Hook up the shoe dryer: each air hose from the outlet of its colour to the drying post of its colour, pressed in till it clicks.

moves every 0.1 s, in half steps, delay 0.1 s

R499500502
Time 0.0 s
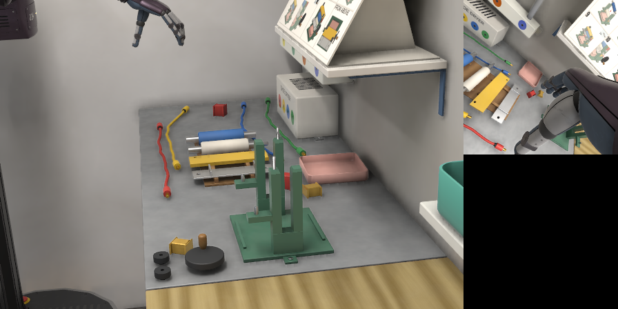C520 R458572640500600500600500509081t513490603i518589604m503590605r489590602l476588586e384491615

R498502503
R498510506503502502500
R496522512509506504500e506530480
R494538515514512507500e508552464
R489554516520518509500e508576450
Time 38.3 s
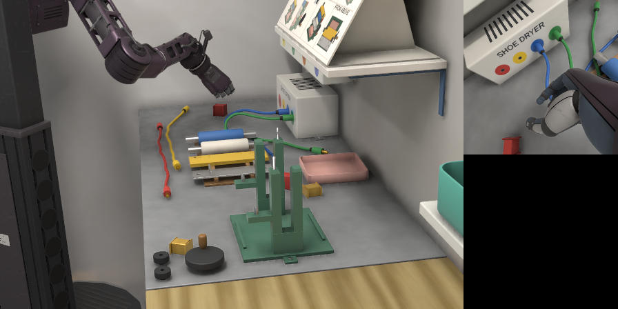C520 R487628751514558580575547453014t512521604i513558606m505536562r492534556l483533550e434590667

R430510566487474474500e486538534
R430510566484476474500e486542541
R431512569482478473500e483544549
R428514572479478474500e482546558
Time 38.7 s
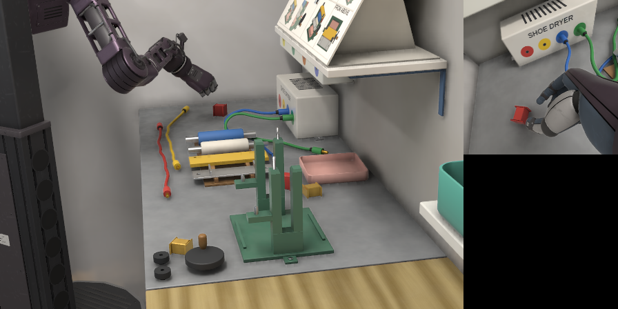C520 R473630764512563577589528463014t512521604i513558606m505536562r492534556l483533550e431599675

R427520574478478475500e477548565
R430528573477478477500e464550570
R434534571473480479500e446552575
R442532562471482485500e440546573
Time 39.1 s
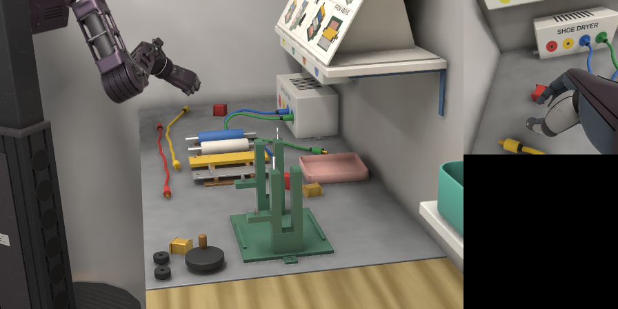C520 R460635778513572568596508474014t512521604i513558606m505536562r492534556l483533550e424608689

R454526549471486492500e447536566
R467518538477490498500e457526555
R475516529482494502500e460518548
R484512520488496504500e467512533
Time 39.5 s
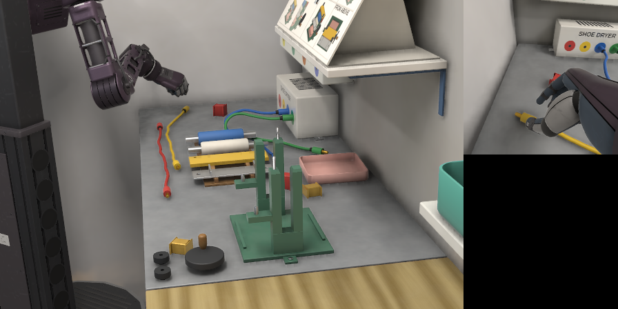C520 R452640787511582555598499482014t512521604i513558606m505536562r492534556l483533550e415614700

R490508510
hold
hold
hold
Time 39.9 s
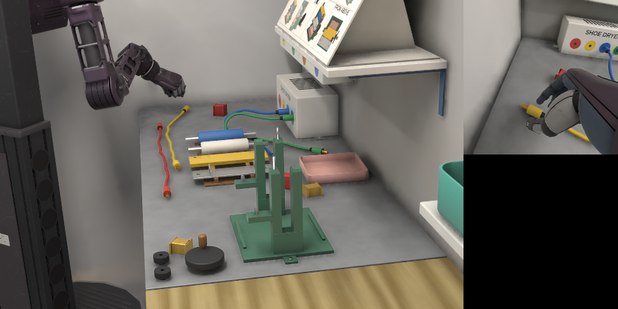C520 R450641788509585552599500484014t512521604i513558606m505536562r492534556l483533550e412615703

hold
hold
R499500502
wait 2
R511514498e490502500
R521528498500502500500e482502502
R528544495e487502501
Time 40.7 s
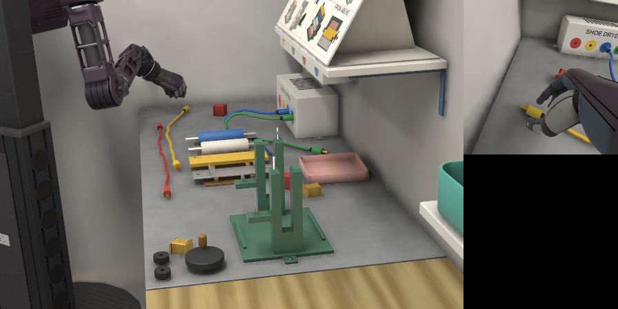C520 R453645788509585552599500483014t512521604i513558606m505536562r492534556l483533550e411615703

R527550497500502500500e499500502
R518550498e502500501
R507540500e501500503
R500524500e499500502
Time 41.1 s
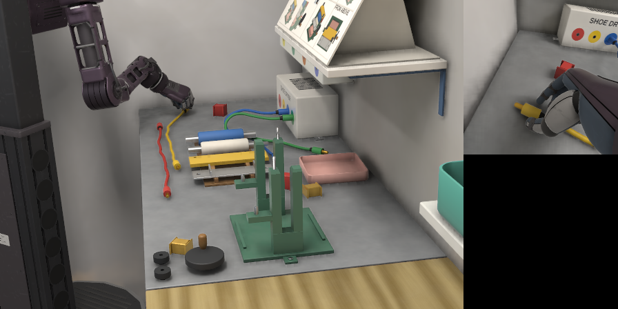C520 R456653787509585552598500482014t512521604i513558606m505536562r492534556l483533550e410615703

hold
hold
Rt500504500i500494500
hold
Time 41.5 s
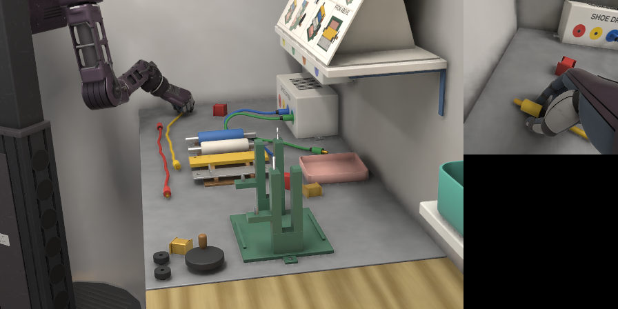C520 R456654787509585552598500482013t513521604i513558606m505536562r492534556l483533550e410615703

Rt500504500i501493499
Rt500504500i501492499
Rt499502500i500495500
Rt500505498i501494498m500500499r500500499l500500499
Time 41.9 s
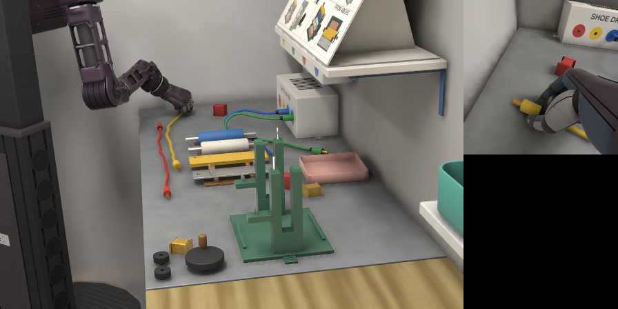C520 R456654787509585552598500482007t513525605i513552606m505536562r492534556l483533550e410615703

Rt501510497i502489496m500500497r500500497l500500498
Rt501516495i502485494
Rt501511497i501491497m500500497l500500498
Rt500509498i501493498m500500497r500500498l501500498
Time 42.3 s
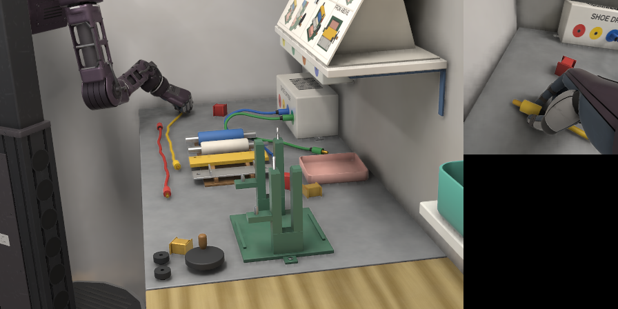C520 R456654787509585552598500482006t513525604i513551605m505537559r492533553l482533548e410615703

R499500502t500506498i501495498r500500498
Rm500500497r500500498l500500498
Rr500500498l500500498
Rm500500498
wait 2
R502484497503502499500
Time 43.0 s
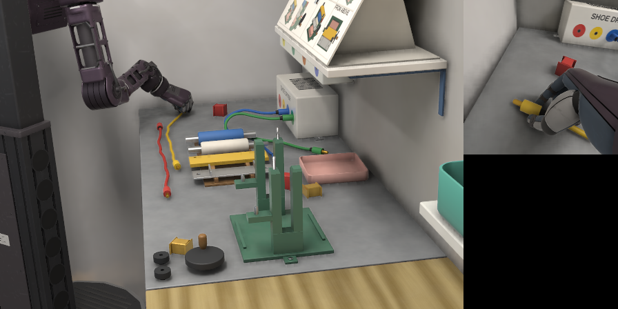C520 R456654787509585552598500482006t513525604i513551605m505537555r492533550l482533545e410615703

R506470492507502497500
R507460486517504497500
R505460482526506498500
R509460477532510503500e492492455
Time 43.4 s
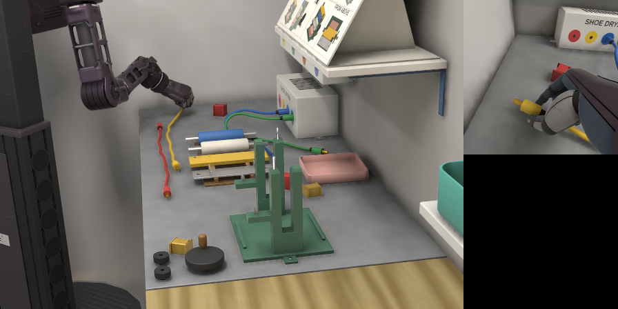C520 R458648785512579560598501480006t513525604i513551605m505537555r492533550l482533545e409615699

R517460473534512507500
R525462471534514511500
R532464468533514516500
R538470466531514519500
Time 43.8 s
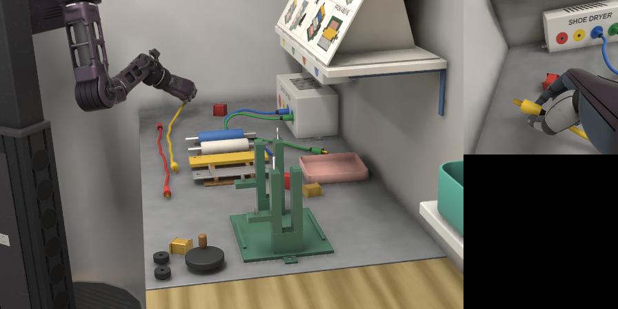C520 R462640780513565575595513473006t513525604i513551605m505537555r492533550l482533545e408613691

R543476462530514523500
R546480461528514527500t501506499m500501499r500501499l500501499e531480463
R549486461525514527500e538478463
R549492464521514529500e539476468
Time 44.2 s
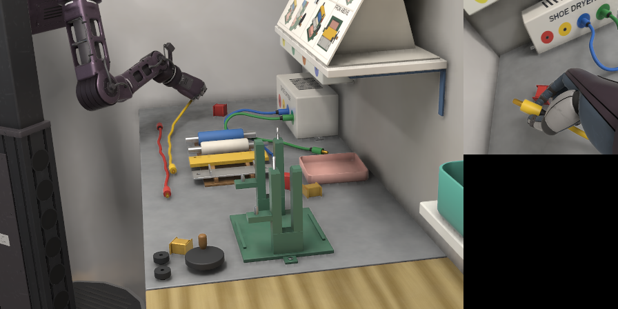C520 R471635772511551585589534469007t513525604i513551605m505538554r492534549l482534544e413609683

R552496463519516532500r500501499e538476473
R551496465516518533500e539478478
R550496466512520532500
R547496467507520532500
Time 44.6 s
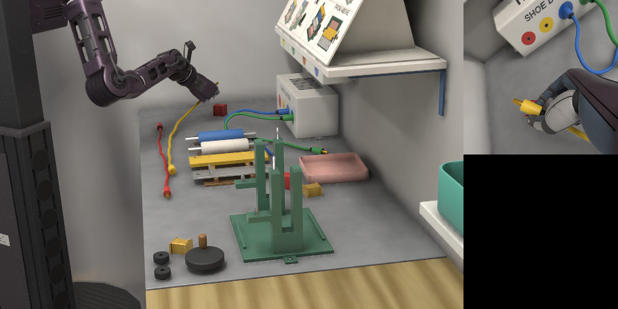C520 R481634765511543590575556464007t513525604i513551605m505538554r492535549l482534544e421605679

R547496467504522532500
R546496469503524531500
R545496470501526530500e534488504
R544498472498528528500
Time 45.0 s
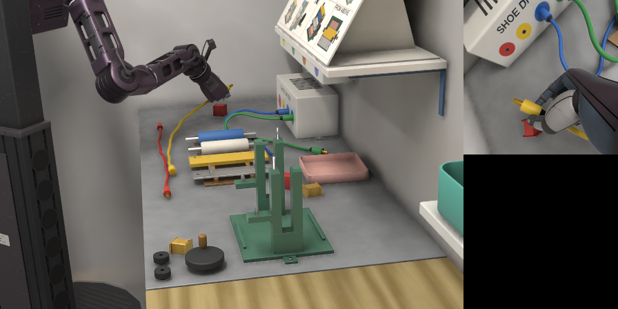C520 R490633759516543589555571456007t513525604i513551605m505538554r492535549l482534544e427602679

R543500474495530525500
R540502477491532523500
R539504478489534519500
R540508481489536516500
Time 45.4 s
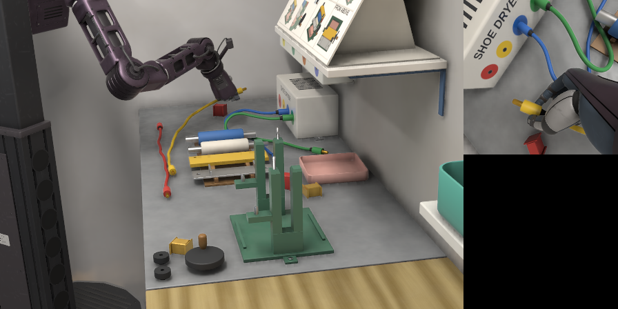C520 R499634753526550582532576444007t512525604i513551605m505538554r492535549l482534544e433602683

R539510483488536514500
R541516487488536514500e532498539
R545520487488534511500t503507498r499501500e538492536
R556526490492530509500i500495499e540490537
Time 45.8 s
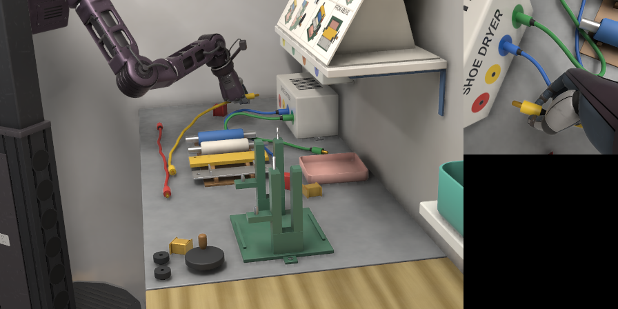C520 R508637750539559570510573433007t512525604i513551605m505538554r492535549l482534544e438602690

R558532494497522508500t503508498i501493498r500501499e534492538
R552530499499512504500t503509497i501491497l500501499
R537524503t501510497i502487496m500500499
R519514504t501511497i502486496
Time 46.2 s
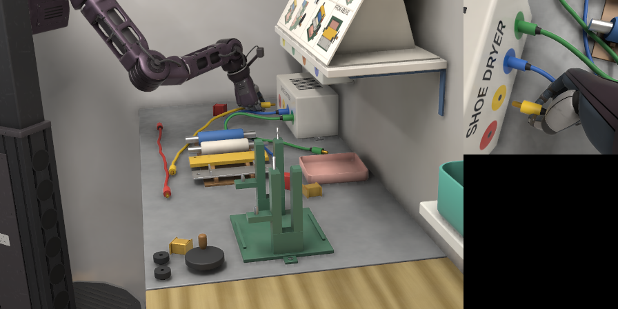C520 R518643749544561565501573431006t512526604i513552605m505538554r492536548l482535543e444601697

Rt501506499i501491498m500500499r500500499
Rt501505499i501493498
Rt501507499i501492498m500500501r499500500
Rl500500501
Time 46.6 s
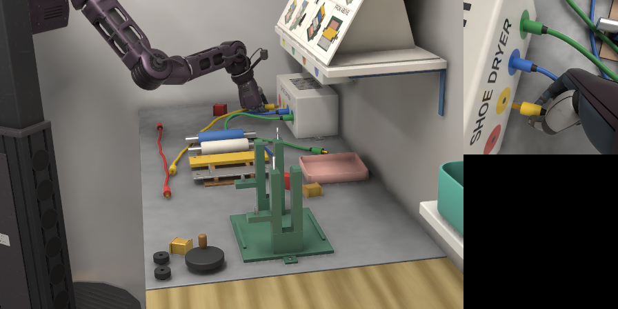C520 R519644749544562565501572431007t511525604i513551606m505538553r492536547l482535543e445601698

R503498499502502501500r500500501
R513498499
R518496498501502503500
R516498501
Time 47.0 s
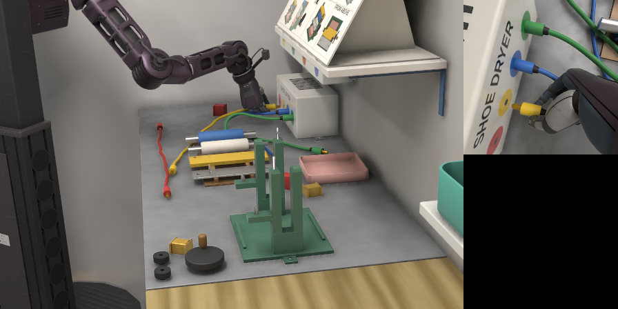C520 R521644749544562565500573431007t511525605i513551606m505538554r492536548l482535544e446600699

R511498502t502508498i501491497
R508500503
R508498503
hold
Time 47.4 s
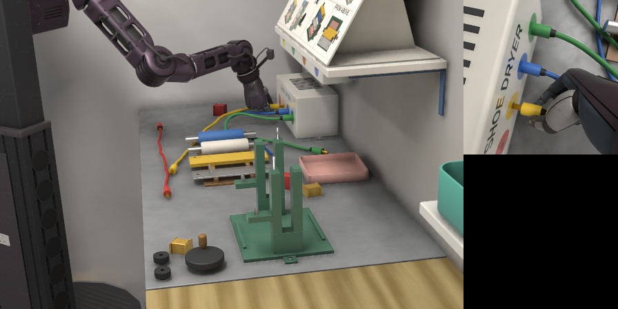C520 R523644749544562565499573431006t510525604i513551606m505538554r492536548l482535544e447599700

Rt504510498i502489497
Rt504511497i502488496r500500499l500500499
Rt504513496i502486495m500500499
R502498501t505515496i503484494
R497498501t504516495i503482493
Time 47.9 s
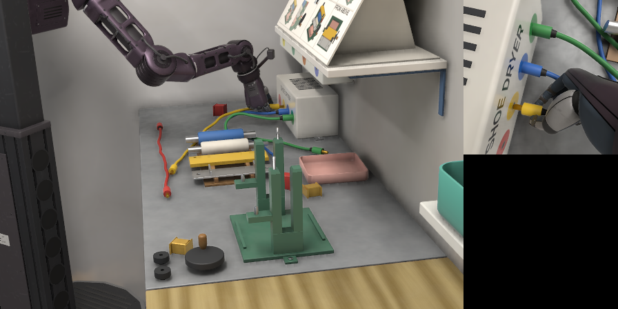C520 R523644749544562565499573431006t510526604i513551606m505538553r492536548l481535543e448599701

R493498500
R488500499t504516495
R486500500t503512497i502488496r500501499
Rt503508498i502492497
